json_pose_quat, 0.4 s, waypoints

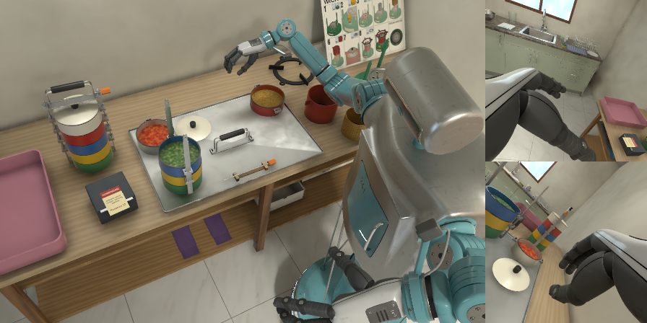R 410 -615 194, 51 10 -86, 83 22 52, 30, tips 15 24 124, 21 69 125, 4 70 125. L 436 317 546, 44 -72 -54, -82 -57 10, 96, tips 15 12 123, 21 -106 124, 4 -106 125. Base. Camera 596 560 1137, -12 -62 -77, -99 15 4
{"right": {"position": [0.410, -0.615, 0.194], "rotation": [0.176, 0.590, 0.762, 0.202], "gripper": 0.030, "thumb": [0.015, 0.024, 0.124], "index": [0.021, 0.069, 0.125], "middle": [0.004, 0.070, 0.125]}, "left": {"position": [0.436, 0.317, 0.546], "rotation": [0.262, 0.788, -0.385, 0.404], "gripper": 0.096, "thumb": [0.015, 0.012, 0.123], "index": [0.021, -0.106, 0.124], "middle": [0.004, -0.106, 0.125]}, "base": [0.000, 0.000, 0.000]}

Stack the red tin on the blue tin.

{"right": {"position": [0.281, -0.650, 0.123], "rotation": [0.151, 0.539, 0.800, 0.218]}}
